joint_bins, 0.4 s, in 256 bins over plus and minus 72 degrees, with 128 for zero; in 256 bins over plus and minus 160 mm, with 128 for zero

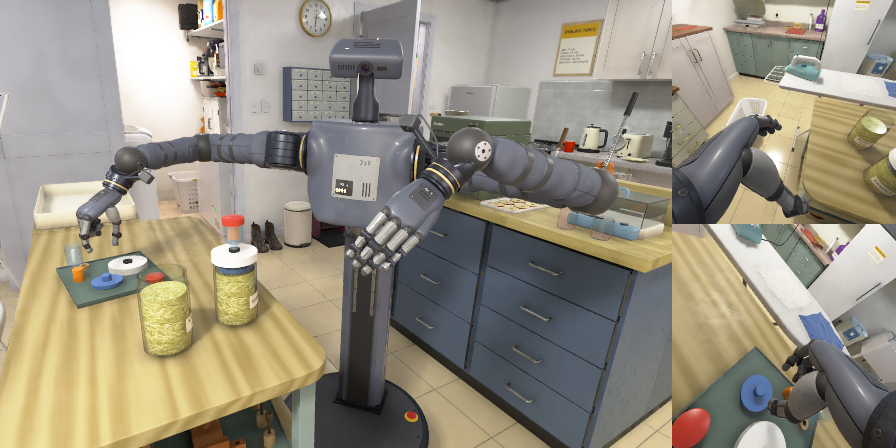R joints 104 107 -104 110 71 -56 25, 411 -561 118, 0 0 -100, 96 -29 0, 30, tips 15 16 125, 15 78 125, 6 44 74, -10 40 66, -22 39 59. L joints 88 62 -72 115 90 -58 62, 519 139 266, -11 -59 -80, -99 11 5, 96, tips 15 13 121, 21 -111 120, 4 -114 120, -13 -117 116, -28 -114 95. Torso joints 684. Base. Camera 1146 287 502, -91 -29 -31, -32 95 4

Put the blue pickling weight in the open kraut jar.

125 128 124 127 125 134 130 90 128 128 128 128 128 128 128 128 128 128 128 128 128 128 128 109 108 122 117 121 165 135 255 128 129 127 128 127 128 128 128 128 128 128 128 128 128 128 126 128 128 128
